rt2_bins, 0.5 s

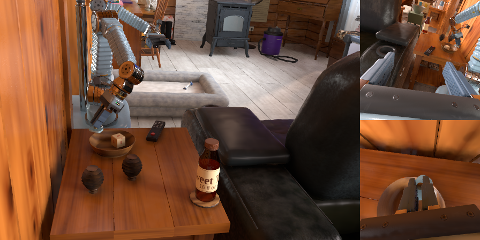R 52 -590 99, -57 -19 -80, -33 95 1, 13. L 363 51 251, 10 -98 -15, -99 -11 4, 94. Camera 102 -1776 645, 20 89 -40, 98 -18 7

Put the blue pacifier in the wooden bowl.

0 154 106 113 128 128 166 233 128 128 128 128 128 128 0
